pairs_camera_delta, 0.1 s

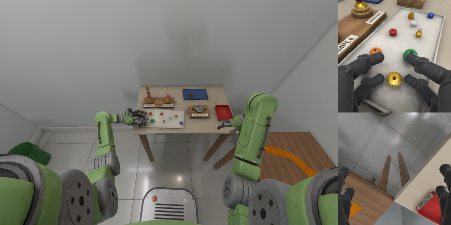R 329 121 652, 0 60 80, -60 -64 48, 126, tips 18 -74 147, 18 74 147, -18 74 147, -18 -74 147. L -166 40 864, 82 1 58, 37 75 -55, 31, tips 18 23 147, 18 -23 147, -18 -24 146, -18 23 146. Base. Camera 1530, 0 -59 -80

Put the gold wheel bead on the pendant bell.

R: position x=+0 y=+0 z=+0 rotation rx=+0.0 ry=-0.1 rz=+0.0 | L: position x=+0 y=+0 z=+0 grip=-6 thumb thumb_x=+0 thumb_y=-6 thumb_z=+0 index index_x=+0 index_y=+6 index_z=+0 middle middle_x=+0 middle_y=+5 middle_z=+0 ring ring_x=+0 ring_y=-5 ring_z=+0 | base forward=+0 left=+0 turn_left=+0.0
